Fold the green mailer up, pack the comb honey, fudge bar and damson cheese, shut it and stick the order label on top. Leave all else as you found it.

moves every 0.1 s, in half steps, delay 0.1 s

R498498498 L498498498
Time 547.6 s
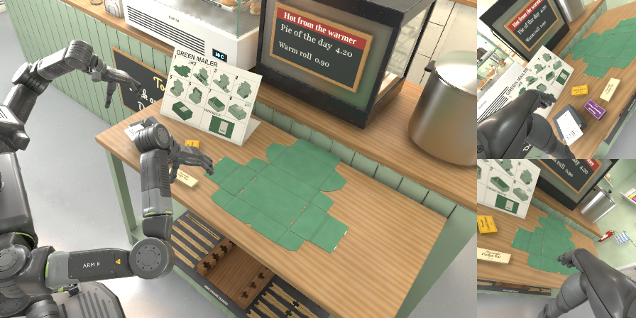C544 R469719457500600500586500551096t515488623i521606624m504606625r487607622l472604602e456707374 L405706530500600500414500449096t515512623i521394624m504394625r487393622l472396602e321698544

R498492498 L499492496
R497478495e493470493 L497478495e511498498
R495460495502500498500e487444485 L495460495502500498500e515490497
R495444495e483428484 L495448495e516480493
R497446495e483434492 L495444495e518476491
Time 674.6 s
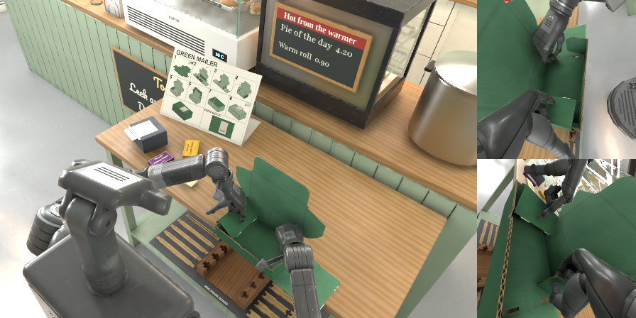C544 R548765426521594528474478594000t516534607i520548607m507546562r490543556l478542550e552739314 L499754444467594494406467499071t515512623i516397624m507456575r490460566l479461559e419722444

L506502493500462498500i499506501
L506504493498462498500i499506502
L506504493498464498500i498506501
L504504493500464498500i498506501
L504504491503464495500
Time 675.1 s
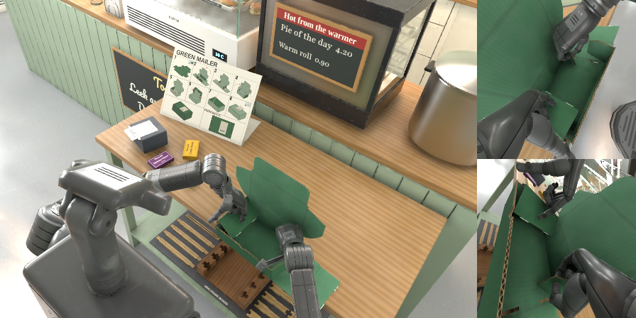C544 R548765426521594528474478594000t516534607i520548607m507546562r490543556l478542550e552739314 L501754441474595483410469468068t515512623i516402626m507456575r490460566l479461559e418726442

L504508491508464491500i498505501
L504510491511466488500
L504510491511466488500i498504501
L504512493517472487500
L504516493525480487500i498502500
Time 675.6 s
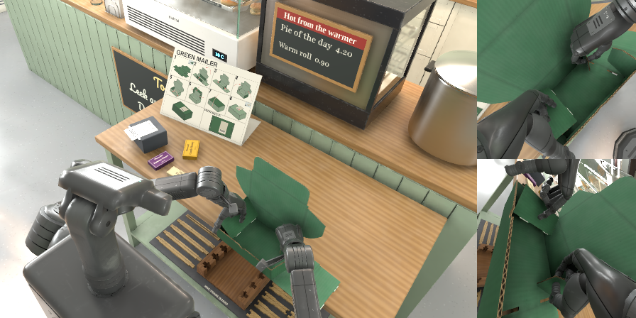C544 R548765426521594528474478594000t516534607i520548607m507546562r490543556l478542550e552739314 L503756438488598483422480440066t515512623i516406627m507456575r490460566l479461559e415731438

L501516494522490490500i498500499
L500510500513496495500i498498499
L499506504i498497499
L499504504
L499504504
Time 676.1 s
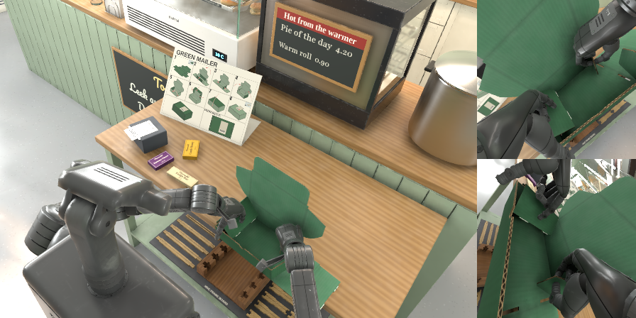C544 R548765426521594528474478594000t516534607i520548607m507546562r490543556l478542550e552739315 L503758437497600497427496432065t515512623i515408626m507456575r490460566l479461559e413734436

Li499497499
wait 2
Li499497500
Lt500490502i500506501
Lt500484502i500510500
Lt500484501i500509499
Lt500488500i499508499
Lt500499500i499501500
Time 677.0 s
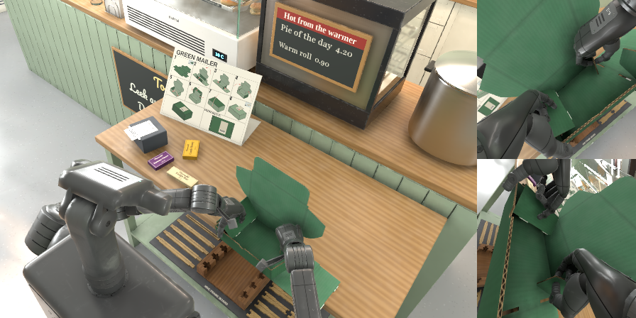C544 R548765426521594528474478594000t516534607i520548607m507546562r490543556l478542550e552739314 L503758437498600497427496432049t515498625i516411626m507456575r490460566l479461559e413734436

Lt500486500i500514500m500500497r500500498l500500498
Lt501472498i501528497r500500497
Lt502465496i502534495m500500497r500500497l501500497
Lt502475496i501520496m500500497r500500497
Lt502478494i501516495m500500497r500500497l501499497
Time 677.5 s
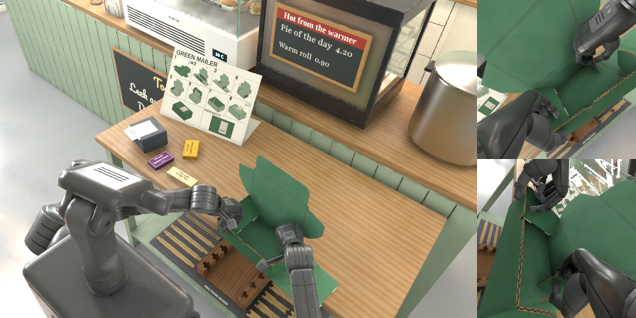C544 R548765426521594528474478594000t516534607i520548607m507546562r490543556l478542550e552739314 L503758437497600497427496432008t515471623i517441622m507456571r490460563l479461557e413734436

Lt501490497i500504499m500500497r500500497
Lt501497500i499498502m500500497r500500497l500500498
Lt501501501i499494503m500500497r500499497l500500498
Lt501502501i499494503m500500497l500500498
Ll500499499
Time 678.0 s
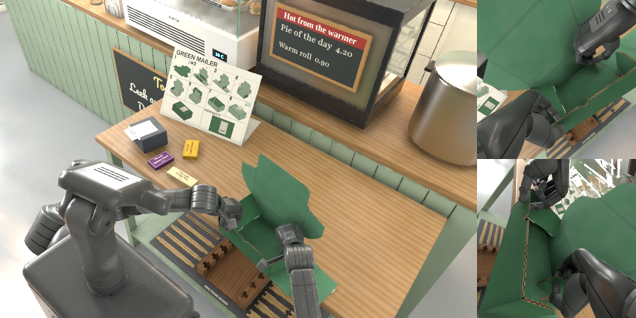C544 R548765426521594528474478594000t516534607i520548607m507546562r490543556l478542550e552739314 L503758437497600497427495432000t515465622i517446622m507456566r490459558l479460553e413734436

Lt500501501i499496502m499500500r499499500l500499500
Lt500501501i499496502m500500502r500499502l500500502
Li499496502m500500503r500500503
Lm500500503r500501503l501501503
Lt501500500i499497501m500500503r500501503
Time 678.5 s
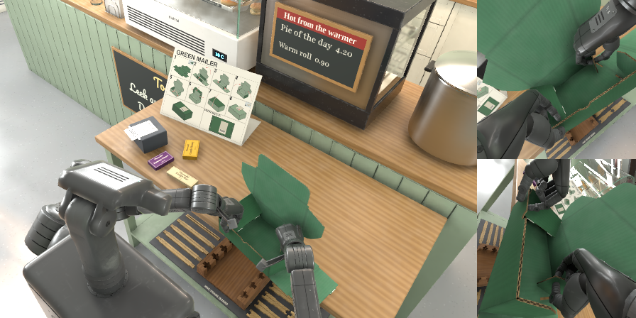C544 R548765426521594528474478594000t516534607i520548607m507546562r490543556l478542550e552739314 L503758437497600497427495432005t515469624i516442624m507456567r490459560l478460554e413734436

Lm500500503l500500502
Lt500499500i499493500m500500499r500500499l500500499
Lt500499500i499492500
Li499492500
Li498489501
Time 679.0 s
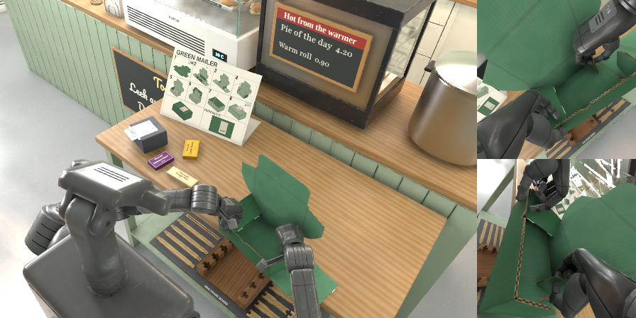C544 R548765426521594528474478594000t516534607i520548607m507546562r490543556l478542550e552739314 L503758437497600497427495432009t515471624i516437624m507456568r490459561l479460555e413734436

Li498487502
Li498486502
Li498485501
Li498486500
hold
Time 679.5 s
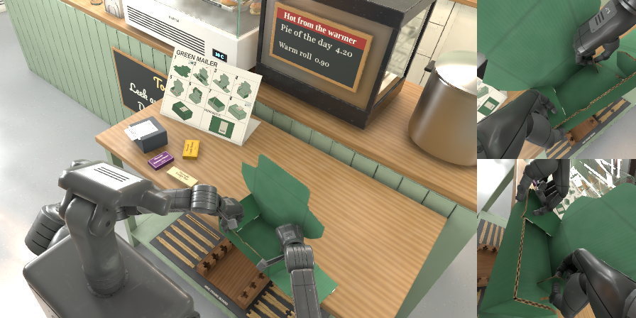C544 R548765426521594528474478594000t516534607i520548607m507546562r490543556l478542550e552739314 L503758437497600497427495432018t515471624i513420626m507456568r490459561l479460555e413734436

hold
hold
hold
R498526498 L501504506496500507500
R498530498 L500504508495502513500
L500504510494502517500
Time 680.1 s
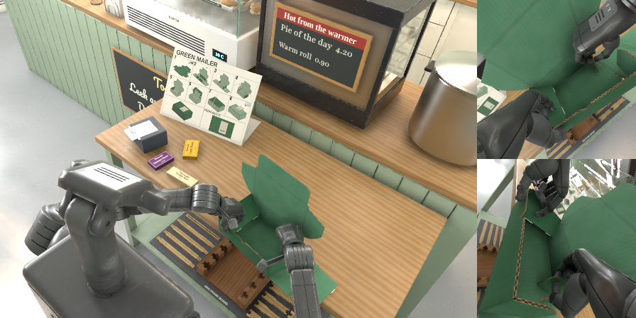C544 R548765426521594528474477594000t516534607i520548607m507546562r490543556l478542550e552739314 L503758437494600496427492432021t515471624i513414626m507456568r490459561l479460555e414734436

L498504512494502517500
L497506514498500518500
L495506515503498517500
L492504517507498516500
L490502518507496516500
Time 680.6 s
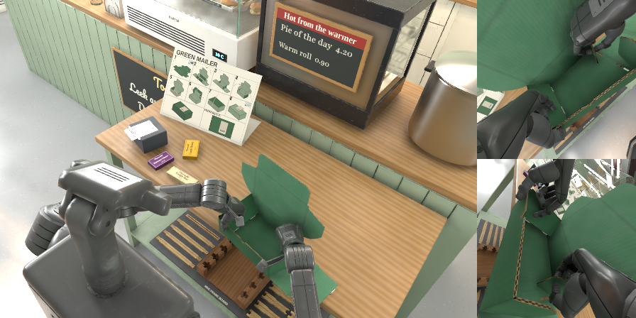C544 R548765426521594528474477594000t516534607i520548607m507546562r490543556l478542550e552739314 L501759439480598495428481433022t515471625i513413626m507456568r490459561l479460555e419731438

L491502516507494516500
L491504516507494514500
L491502516508494512500
L490502518508492512500
L493500515506494509500i498495498
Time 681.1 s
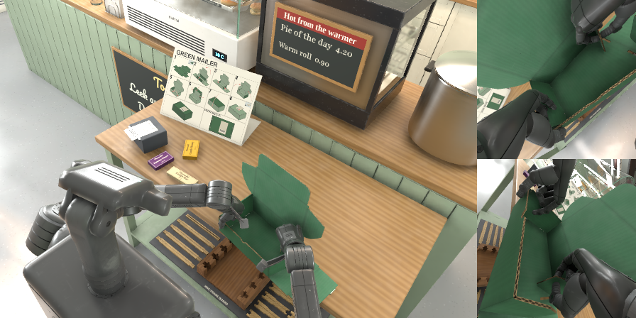C544 R548765426521594528474477594000t516534607i520548607m507546562r490543556l478542550e552739314 L499760442469595499433478429022t515471624i514412626m507456568r490459561l479460555e422729438

Li497494497
Li496494497
L496500507i496495497
Li497500498
Li497505500
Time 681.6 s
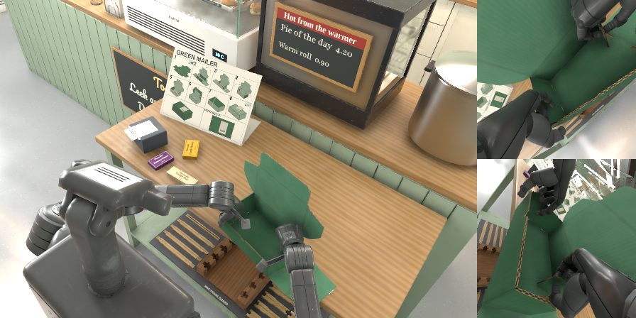C544 R548765426521594528474477594000t516534607i520548607m507546562r490543556l478542550e552739314 L498760443466594501435477428024t515469624i515405623m507456568r490459561l479460555e423728439

Li498510502
R500500502500500500500 L500500502500500500500i497507502
Li498506502
Li498506502
R500502500 Li499503501
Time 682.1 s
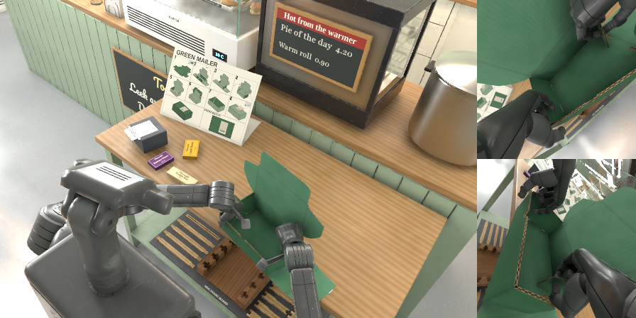C544 R548765426521594528474478594000t516534607i520548607m507546562r490543556l478542550e552739315 L498760443466594501434477428020t515469624i513412625m507456568r490459561l479460555e423729439

Li499500500
R500506498 L498500500i499496498
R498518498502494502500 L498500502500498502500i499494498
R499528496501492504500 L497500504500496502500i499494497
R499530494499494504500 Li499494497
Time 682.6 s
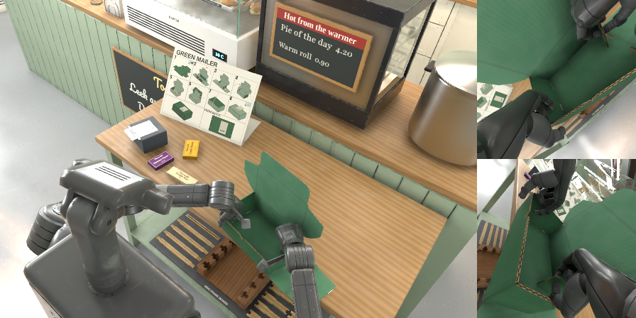C544 R548765426520593530472476593000t516534607i520548607m507546562r490543556l478542550e552739314 L498760443466594500435476428021t515469624i513411624m507456568r490459561l479460555e423728438

Li498494498
Li498496500
Li499501502
Li499506502
Li499506502
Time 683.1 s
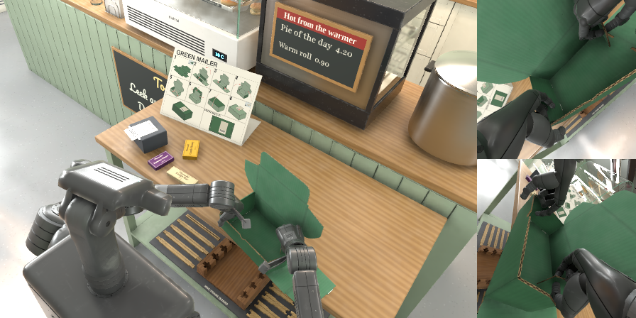C544 R548765426519593531470476592000t516534607i520548607m507546562r490543556l478542550e553738314 L498760443466594500435476427022t515469624i513408624m507456568r490459561l479460555e424728438

L497502504i499507502
L493502505
L489504506i499502500
L486504507i499496498
L484504507i498494497
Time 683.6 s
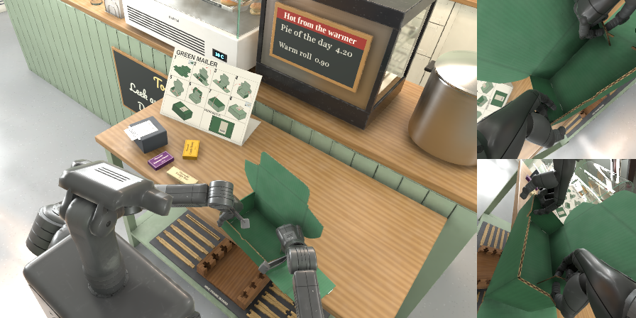C544 R548765426519593531470476592000t516534607i520548607m507546562r490543556l478542550e553738314 L497760443466594500435477428020t515469624i514413626m507456568r490459561l479460555e423729439

L484504509i497494497
Li497495497
Li497498499
Li497502501
Li497506502
Li497506502
